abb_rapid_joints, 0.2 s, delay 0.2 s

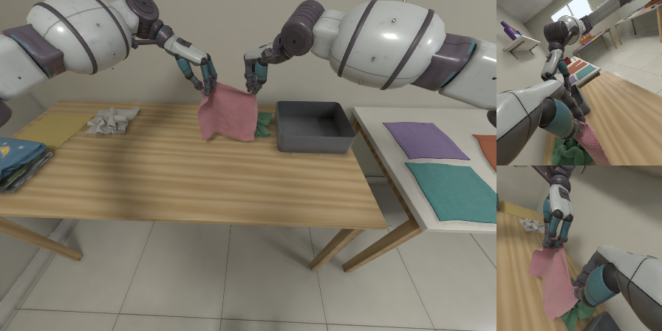R joints 117 38 -86 96 70 -51 29, 846 -20 1081, 14 11 -98, 80 57 18, 0, tips 20 52 152, 28 70 157, 6 58 152. L joints 117 37 -87 65 134 -77 -73, 842 153 1079, -2 -18 -98, 11 98 -18, 0, tips 16 -51 153, 29 -66 155, 4 -67 157. Torso joints 443. Base. Head 0 49. Camera 212 0 1396, 66 0 -75, 0 -100 0
T_ROB_R: MoveAbsJ [116.7,38.4,-85.9,96.0,69.8,-50.8,29.2], vmax, fine, tool0;
T_ROB_R: g_MoveTo 0.0;
T_ROB_R: Set_thumb [20.4,52.0,151.5];
T_ROB_R: Set_index [27.9,70.2,156.8];
T_ROB_R: Set_middle [6.4,58.1,152.1];
T_ROB_L: MoveAbsJ [117.4,37.4,-87.0,64.7,134.0,-77.2,-73.4], vmax, fine, tool0;
T_ROB_L: g_MoveTo 0.0;
T_ROB_L: Set_thumb [15.8,-51.3,152.8];
T_ROB_L: Set_index [29.2,-66.1,155.0];
T_ROB_L: Set_middle [3.5,-67.1,157.0];
Set_torso [443.2];
Set_base [0.0,0.0,0.0];
Set_head [-0.1,48.7];

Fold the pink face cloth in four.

T_ROB_R: MoveAbsJ [116.7,36.6,-86.1,95.0,65.7,-52.1,34.6], vmax, fine, tool0;
T_ROB_R: Set_thumb [24.2,74.5,141.4];
T_ROB_R: Set_index [29.0,42.9,145.9];
T_ROB_R: Set_middle [6.8,53.1,149.4];
T_ROB_L: MoveAbsJ [117.2,33.6,-86.6,56.7,135.0,-84.9,-80.5], vmax, fine, tool0;
T_ROB_L: g_MoveTo 0.5;
T_ROB_L: Set_thumb [25.1,-79.5,140.9];
T_ROB_L: Set_index [28.7,-45.7,145.7];
T_ROB_L: Set_middle [6.3,-51.8,149.8];
Set_base [0.0,0.1,0.0];
